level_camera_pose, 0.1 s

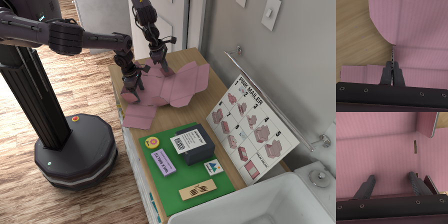R -134 869 908, 25 97 -4, -17 0 -99, 74. L -8 826 1040, 33 94 -5, -18 1 -98, 3. Base. Camera 885, 0 74 67, 100 0 0
R467717477525597496483500401074 L498706510533594495482501402003 B500500500

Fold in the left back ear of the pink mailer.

R467721477525597495481500402073 L492708510541591492481500402005
